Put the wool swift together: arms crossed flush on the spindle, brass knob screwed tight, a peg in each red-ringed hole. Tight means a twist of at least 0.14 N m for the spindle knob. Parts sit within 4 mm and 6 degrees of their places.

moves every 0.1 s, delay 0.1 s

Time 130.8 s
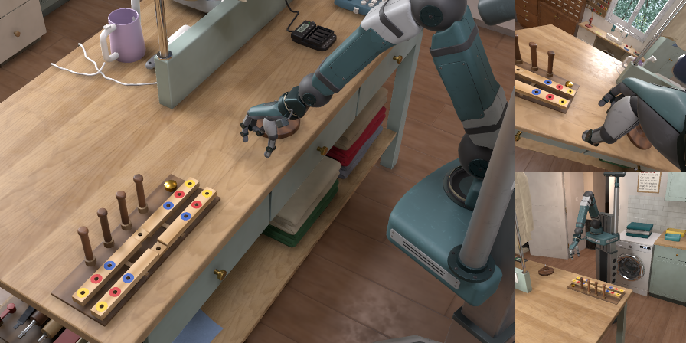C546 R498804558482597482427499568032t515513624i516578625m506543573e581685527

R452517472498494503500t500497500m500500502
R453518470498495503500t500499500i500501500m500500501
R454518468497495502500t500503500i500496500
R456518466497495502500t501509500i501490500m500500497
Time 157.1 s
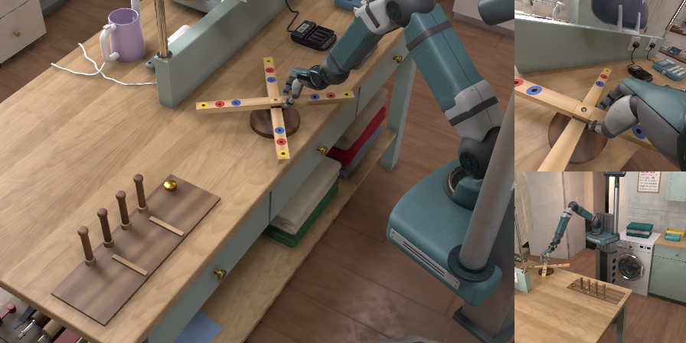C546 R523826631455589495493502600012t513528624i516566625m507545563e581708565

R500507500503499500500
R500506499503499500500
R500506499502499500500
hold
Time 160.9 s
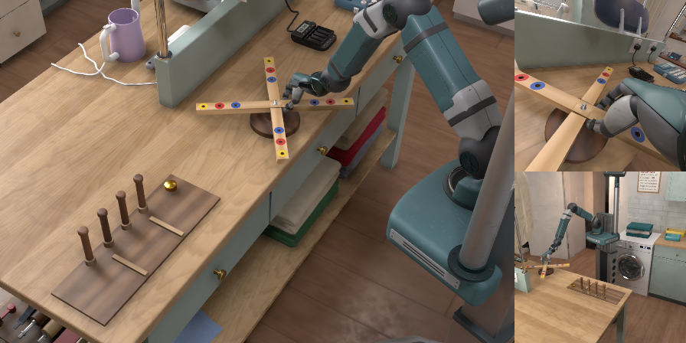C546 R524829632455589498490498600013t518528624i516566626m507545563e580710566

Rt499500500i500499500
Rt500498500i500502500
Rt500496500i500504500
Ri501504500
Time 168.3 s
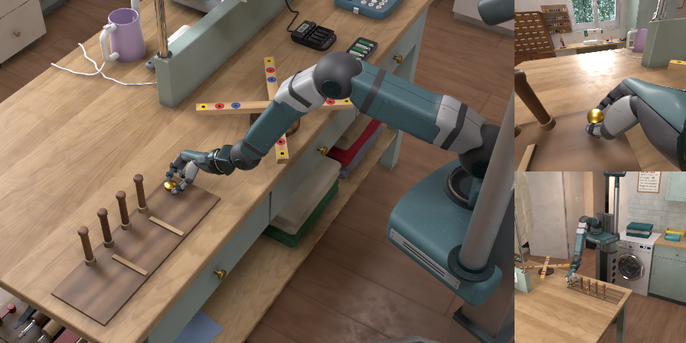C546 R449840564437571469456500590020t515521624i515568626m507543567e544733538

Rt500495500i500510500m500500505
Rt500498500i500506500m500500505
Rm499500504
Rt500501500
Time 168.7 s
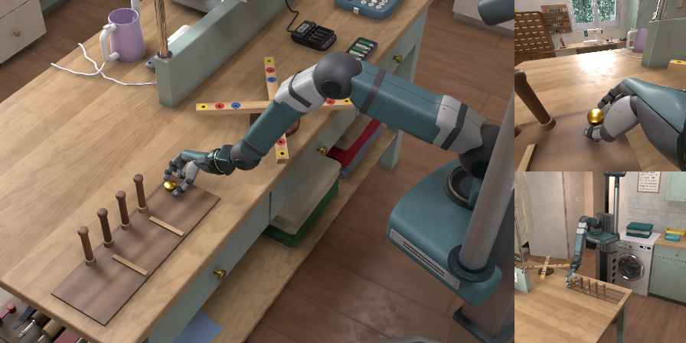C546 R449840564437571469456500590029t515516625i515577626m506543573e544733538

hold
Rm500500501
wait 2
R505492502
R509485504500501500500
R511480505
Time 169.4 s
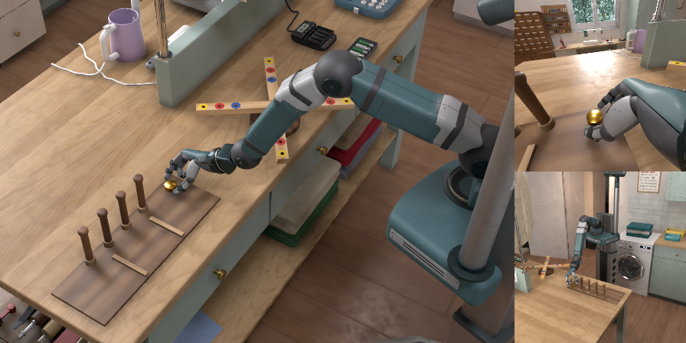C546 R451837564436571469456500590029t515516624i515577626m506543574e546730538

R510481505500501500500
R508484504500501500500
R505489503
R503495501
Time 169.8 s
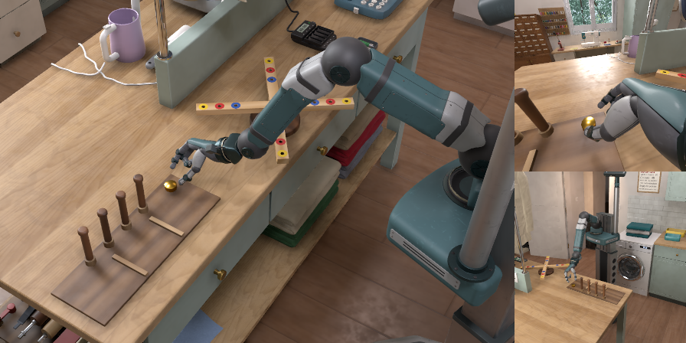C546 R454831566436571470458500591029t515516624i515577626m506543574e548723538

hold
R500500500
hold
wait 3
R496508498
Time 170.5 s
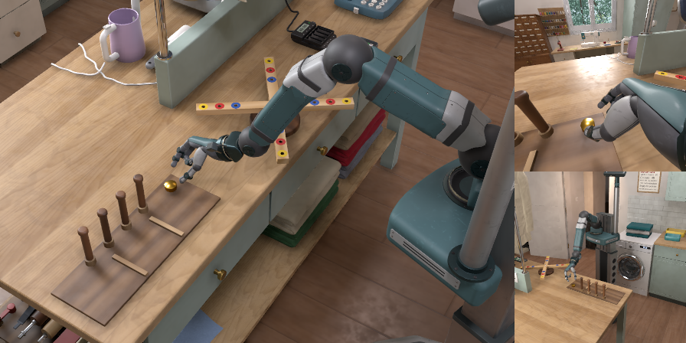C546 R454830566436571470458500591029t515516624i515577626m506543574e549723538

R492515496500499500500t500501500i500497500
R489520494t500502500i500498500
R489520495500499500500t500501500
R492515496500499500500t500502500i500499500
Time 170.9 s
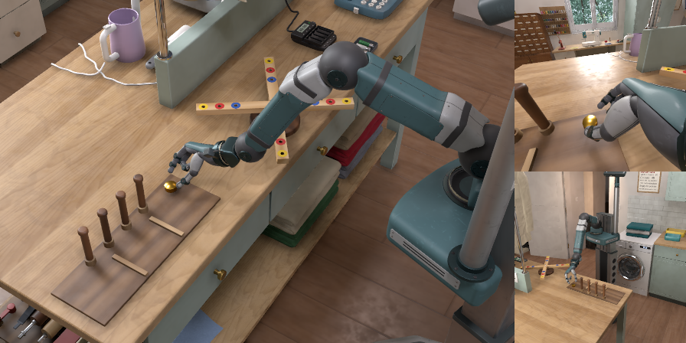C546 R451836564436571469456500590027t515517625i515575626m506543574e545730538

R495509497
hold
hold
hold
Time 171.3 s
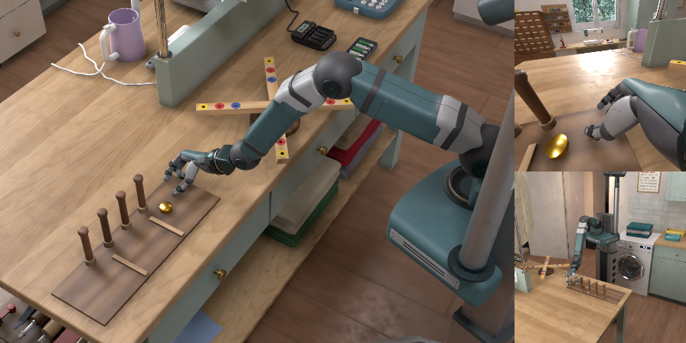C546 R449840563437571468455500590025t515519625i515575626m506543574e544732538

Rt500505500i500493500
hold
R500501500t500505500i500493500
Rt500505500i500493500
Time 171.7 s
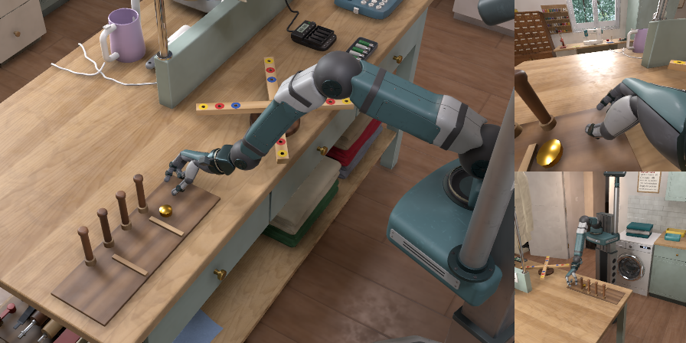C546 R449840563437571468456500590019t516523625i515569626m506543574e544733538

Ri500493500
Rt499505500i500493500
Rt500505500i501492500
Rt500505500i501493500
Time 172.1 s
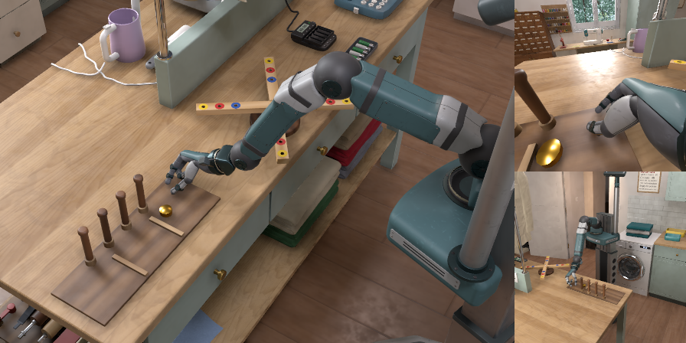C546 R449840563437571468456500590010t515528625i515562626m506543574e544733538

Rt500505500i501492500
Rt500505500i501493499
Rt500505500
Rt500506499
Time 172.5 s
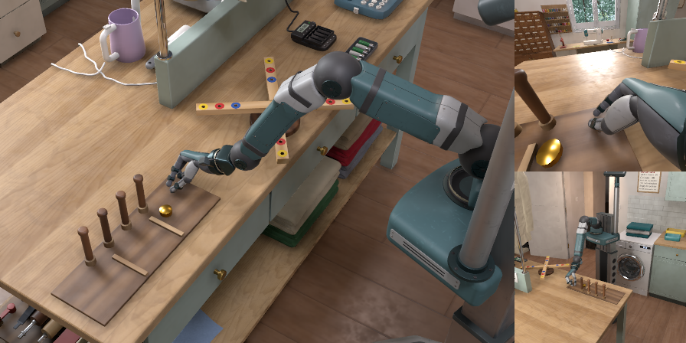C546 R449840563437571468456500590000t515534625i517552626m506543574e544733538

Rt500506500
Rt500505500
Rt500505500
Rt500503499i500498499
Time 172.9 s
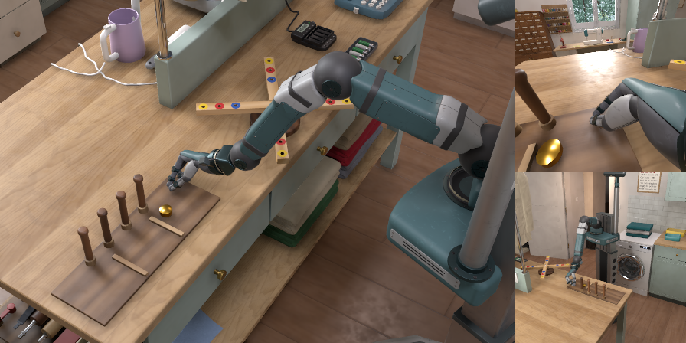C546 R449840563437571468456500590000t515539625i517552626m506543574e544733538

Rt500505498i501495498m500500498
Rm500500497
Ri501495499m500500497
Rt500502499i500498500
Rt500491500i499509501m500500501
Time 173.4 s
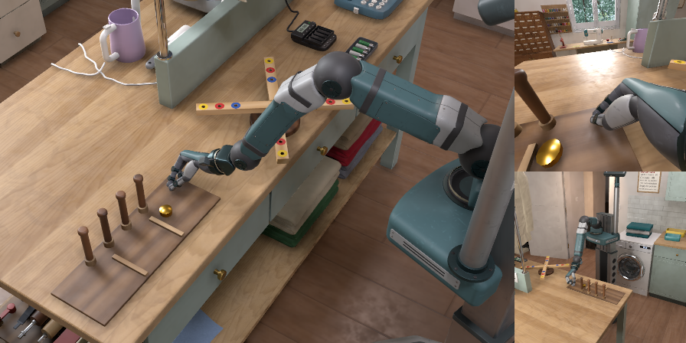C546 R449840563437571468456500590000t515540624i517552626m506543571e544733538

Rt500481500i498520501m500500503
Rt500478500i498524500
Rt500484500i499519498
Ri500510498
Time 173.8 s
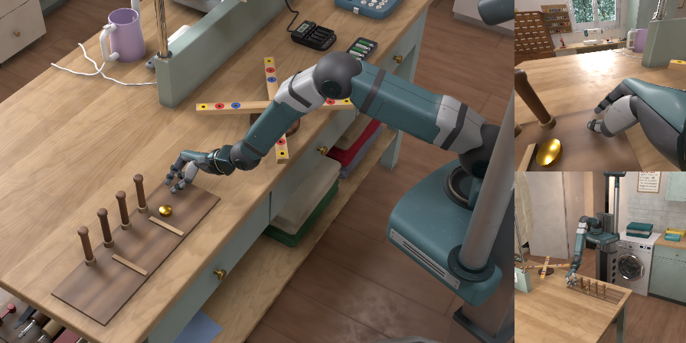C546 R449840563437571468456500590020t515522624i515570627m506543574e544733538

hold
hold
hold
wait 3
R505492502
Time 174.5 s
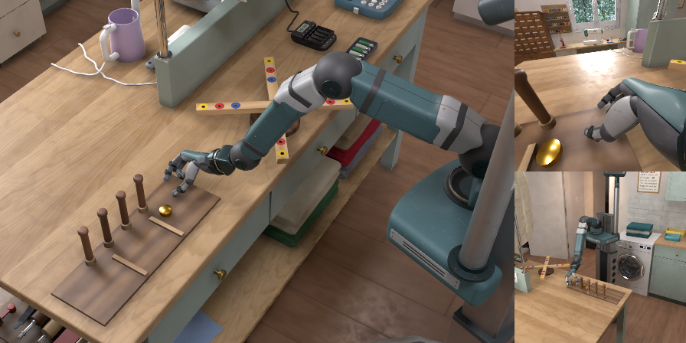C546 R449840563437571468456500590028t515517624i515577625m506543574e544733538

R509483504500501500500
R512477504
R512477501500501500500
R507484494500499500500
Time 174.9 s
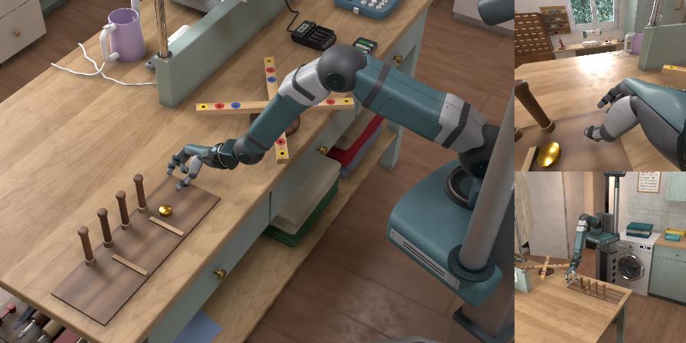C546 R453833565436571469457500590028t515517624i515577625m506543574e548725538

R502493485500498500500
R498499474500496500500
R497501467500495500500
R497500466500494500500
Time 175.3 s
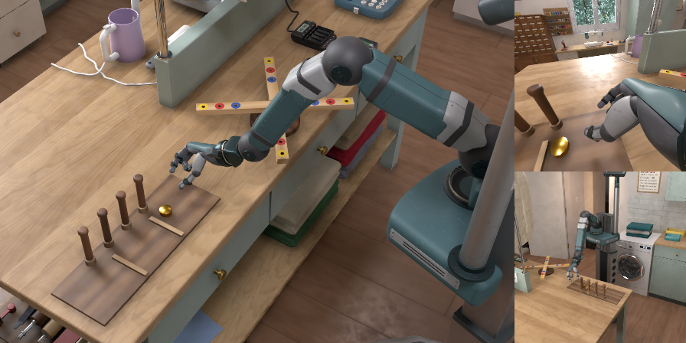C546 R454830557437571467453500588028t515517624i515577625m506543574e548722534

R497500469500495500500
R498500477500496500500
R499500485
R499499493500499500500
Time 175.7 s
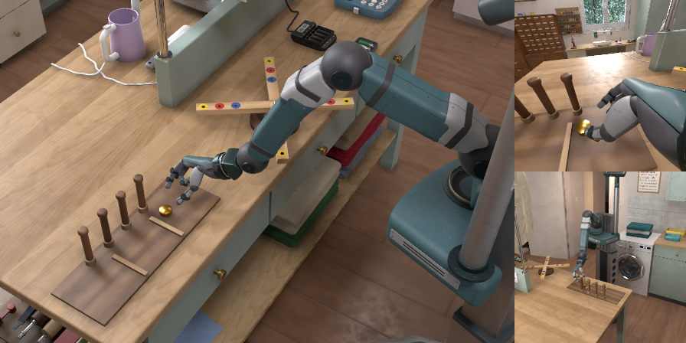C546 R453830546440571463448500585028t515517624i515577625m506543574e547721530

hold
R500500499
hold
hold
hold
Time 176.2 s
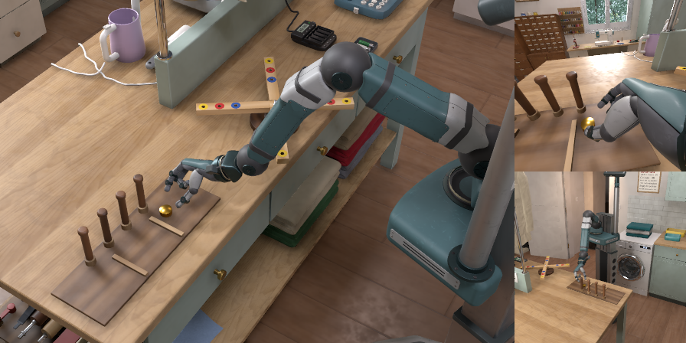C546 R453830545440571463447500585028t515517624i515577625m506543574e547721529

hold
R496508497500499500500
R492516495t500502500
R490520493500499500500t500506500i500496500
R490519494500499500500t500502500i500498500
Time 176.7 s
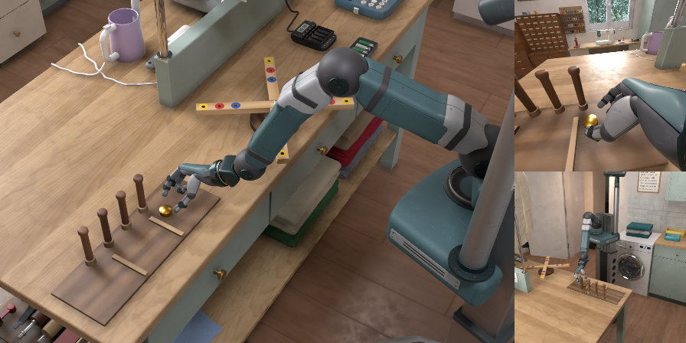C546 R450835543440571462446500584026t515519624i515576625m506543574e544726529

R493515495500499500500t500505500i500496500
R496510497t500499500i499500500
R498504499
Ri500501500
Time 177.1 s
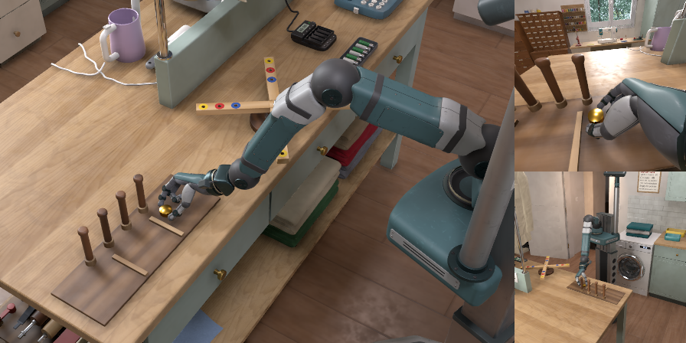C546 R448840542441571461445500584023t515520624i515574625m506543574e542731528

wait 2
Rt500505500i500496500
hold
Rt500505500i500496500
Rt500504500i500496500
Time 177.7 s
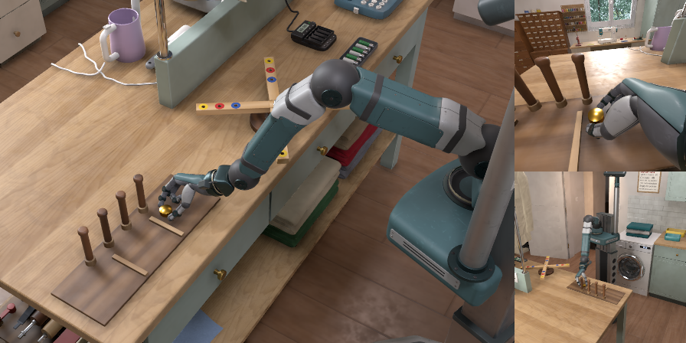C546 R448840542441571461445500584019t515524624i515571625m506543574e542731528

Rt500504500i500496500
Rt500504500i500496500
Rt500501500i500499500
Rt500505499i500495499m500500499
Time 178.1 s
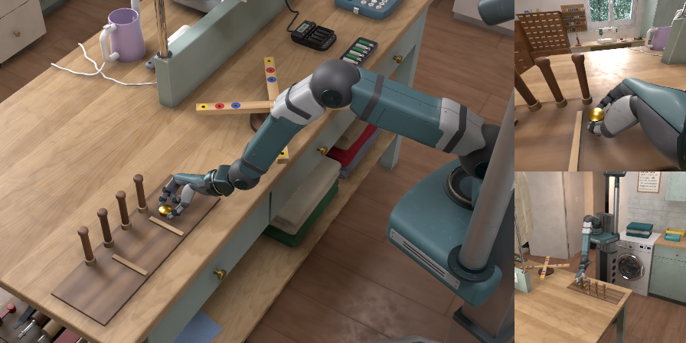C546 R448840542441571461445500584016t515526625i515569626m506543574e542731528

Rt501509498i501491498m500500497
hold
Rt500509498i501490498m500500497
Rm500500497
Rt501509498m500500497
Rm500500497
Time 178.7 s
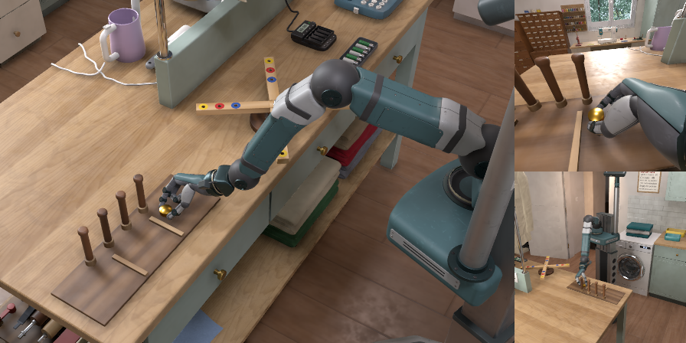C546 R448840542441571461445500584014t515527624i515568625m506543568e542731528

hold
R500495500m500500497
R501487500
R506482507500501500500m500500497
R515482518500504500500
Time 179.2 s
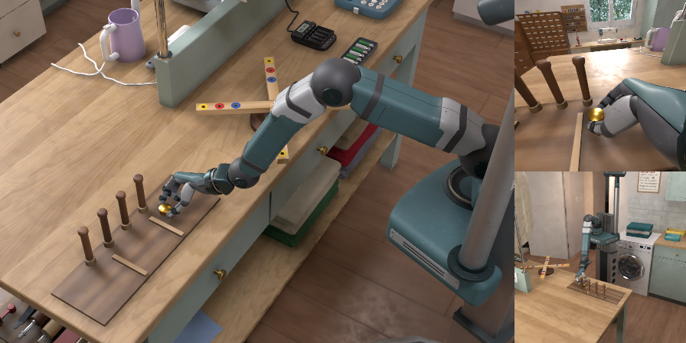C546 R448837542441571461445500584014t515527624i515568625m506543565e544727529

R524486530500506500500
R530489537500507500500m500501499
R533492541500508500500
R533493542500509500500
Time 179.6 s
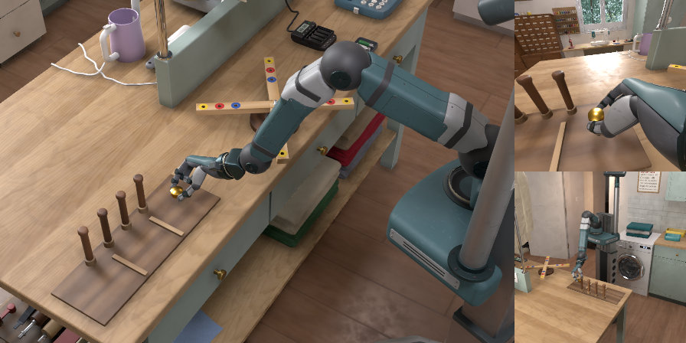C546 R458832554438571467453500588014t515527624i515568625m506544563e549720535

R533493542500509500500
R534492542500509500500
R534493542500509500500
R534493542500509500500
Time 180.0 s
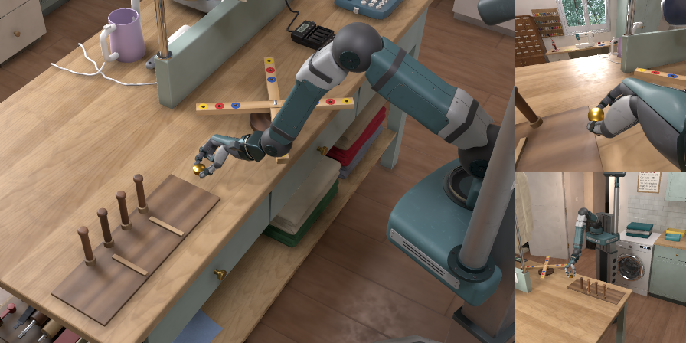C546 R471829572434570475464500593014t515527624i515568625m506544563e555715543

R534493543500510500500
R534492543500510500500
R534493543500510499500
R534493543500510499500
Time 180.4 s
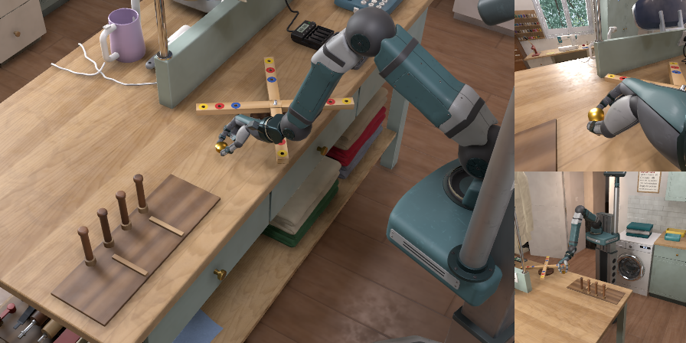C546 R485826589431570484478500597014t515527624i515568625m506544563e562711550

R534493543500510500500
R534492543500510500500
R534492542500510500500
R534493542500510500500
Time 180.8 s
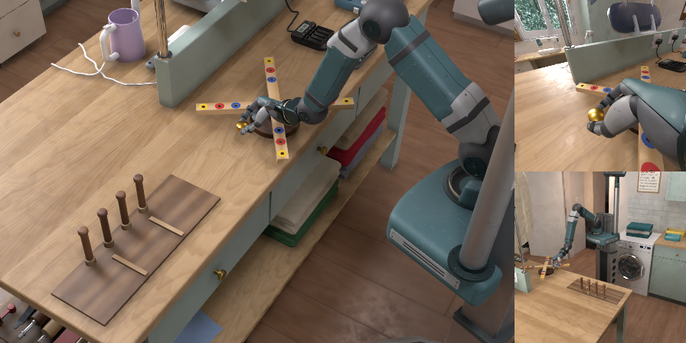C546 R498823607429571494491500600014t515527624i515568625m506544563e570709556

R534493542500510500500
R533493541501509500500
R529494535501508500500
R522495527500506500500
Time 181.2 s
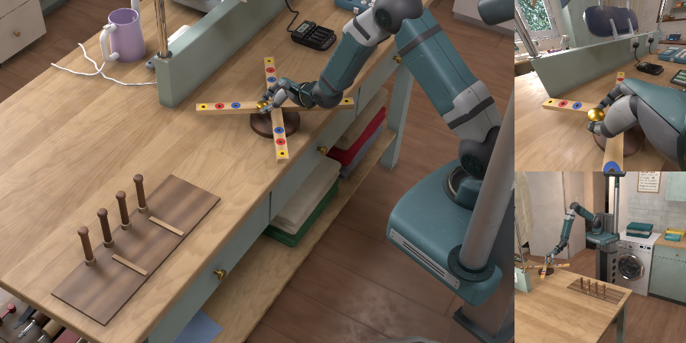C546 R511820623429570503505500600014t515527624i515568625m506544563e577708562

R515496519500504500500
R510497513500503500500t500509498m500501500
R507499507
hold
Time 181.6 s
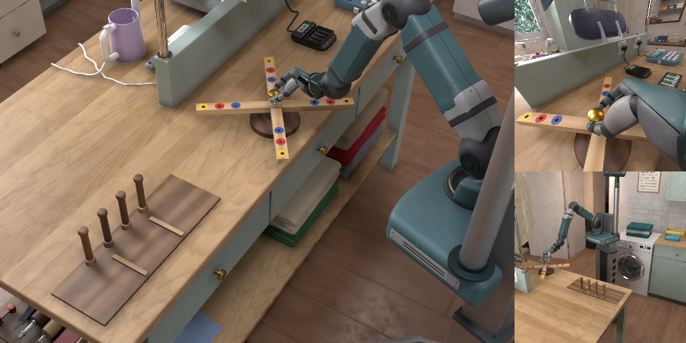C546 R516819631429570507510500599014t515527624i515568625m506545563e579707564

R501500501
hold
hold
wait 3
R500504499
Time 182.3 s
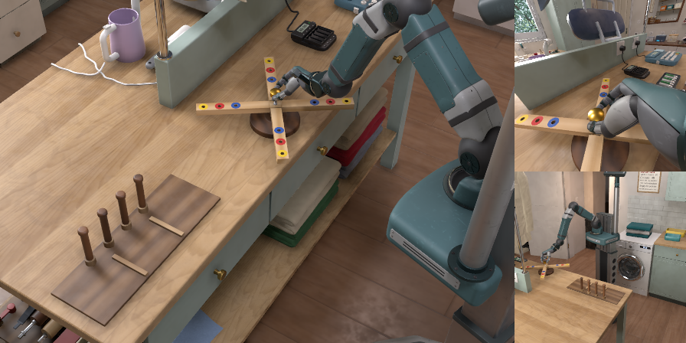C546 R517819631429570508511500599015t515527624i515568625m506545563e579707564

R501508498
R500509499
R500509500
R500507500
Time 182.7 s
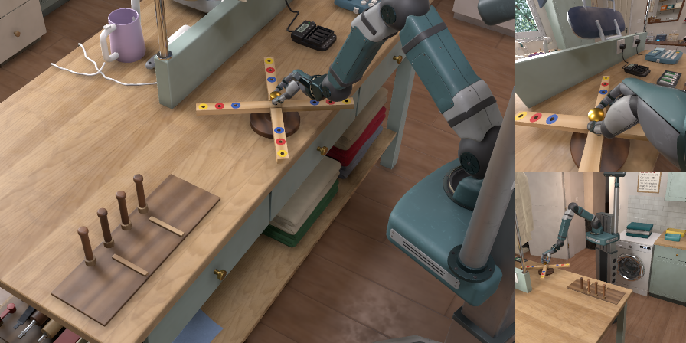C546 R517822631429570507511500599015t515527624i515568625m506545563e578710565

R501505500
R500503500
hold
hold
